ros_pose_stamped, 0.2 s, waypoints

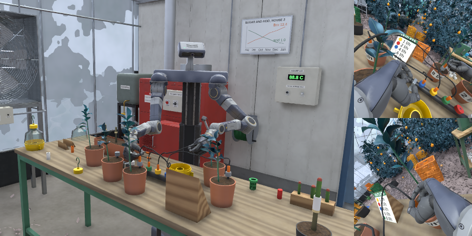R 755 -118 176, 44 84 -32, 88 -47 0, 0, tips 19 37 107, 20 52 109, 6 44 69, -10 41 62, -21 40 56. L 582 98 173, 25 -80 -55, -95 -30 0, 13, tips 17 -27 107, 17 -67 108, 7 -44 74, -10 -40 66, -21 -39 59. Base. Camera 2078 327 624, -97 -19 -18, -20 98 3
right_pose: {position: {x: 0.7553, y: -0.1182, z: 0.1758}, orientation: {x: -0.695, y: -0.419, z: -0.500, w: 0.302}}
right_gripper: {position: 0.0000}
right_thumb: {thumb_x: 0.0191, thumb_y: 0.0369, thumb_z: 0.1066}
right_index: {index_x: 0.0198, index_y: 0.0517, index_z: 0.1086}
right_middle: {middle_x: 0.0060, middle_y: 0.0439, middle_z: 0.0695}
right_ring: {ring_x: -0.0097, ring_y: 0.0409, ring_z: 0.0616}
right_little: {little_x: -0.0211, little_y: 0.0402, little_z: 0.0555}
left_pose: {position: {x: 0.5816, y: 0.0976, z: 0.1726}, orientation: {x: 0.709, y: -0.519, z: 0.384, w: 0.283}}
left_gripper: {position: 0.0132}
left_thumb: {thumb_x: 0.0173, thumb_y: -0.0271, thumb_z: 0.1067}
left_index: {index_x: 0.0172, index_y: -0.0668, index_z: 0.1078}
left_middle: {middle_x: 0.0066, middle_y: -0.0438, middle_z: 0.0737}
left_ring: {ring_x: -0.0098, ring_y: -0.0402, ring_z: 0.0658}
left_little: {little_x: -0.0212, little_y: -0.0393, little_z: 0.0592}
base: {forward: 0.0000, left: 0.0000, turn_left: 0.000}

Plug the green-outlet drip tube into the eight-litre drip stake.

right_pose: {position: {x: 0.7570, y: -0.1185, z: 0.1758}, orientation: {x: -0.694, y: -0.420, z: -0.501, w: 0.301}}
right_gripper: {position: 0.0048}
right_thumb: {thumb_x: 0.0171, thumb_y: 0.0294, thumb_z: 0.1071}
right_index: {index_x: 0.0177, index_y: 0.0638, index_z: 0.1071}
right_middle: {middle_x: 0.0060, middle_y: 0.0434, middle_z: 0.0730}
right_ring: {ring_x: -0.0098, ring_y: 0.0409, ring_z: 0.0632}
right_little: {little_x: -0.0213, little_y: 0.0394, little_z: 0.0563}
left_pose: {position: {x: 0.5827, y: 0.0974, z: 0.1716}, orientation: {x: 0.711, y: -0.517, z: 0.384, w: 0.281}}
left_gripper: {position: 0.0130}
left_thumb: {thumb_x: 0.0175, thumb_y: -0.0263, thumb_z: 0.1064}
left_index: {index_x: 0.0170, index_y: -0.0675, index_z: 0.1075}
left_middle: {middle_x: 0.0066, middle_y: -0.0438, middle_z: 0.0739}
left_ring: {ring_x: -0.0098, ring_y: -0.0394, ring_z: 0.0653}
left_little: {little_x: -0.0210, little_y: -0.0392, little_z: 0.0592}
base: {forward: -0.0004, left: 0.0001, turn_left: 0.000}
